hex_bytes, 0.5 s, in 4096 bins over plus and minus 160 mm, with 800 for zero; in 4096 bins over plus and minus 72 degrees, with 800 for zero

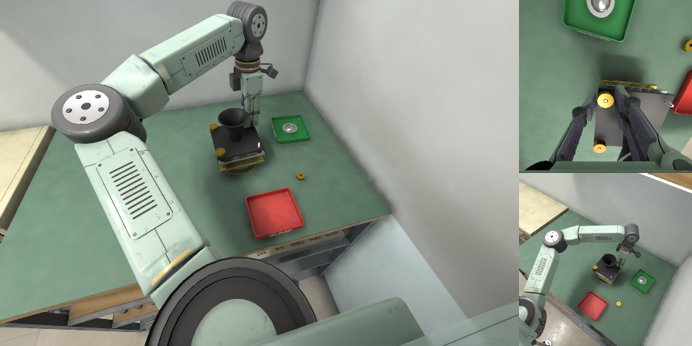R -34 403 535, -3 100 -5, 40 -3 -92, 31. Base. Head -15 52. Camera 520, 0 79 62, 100 0 0

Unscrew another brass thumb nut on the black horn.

80080080080B80BE75BE0800800800800800
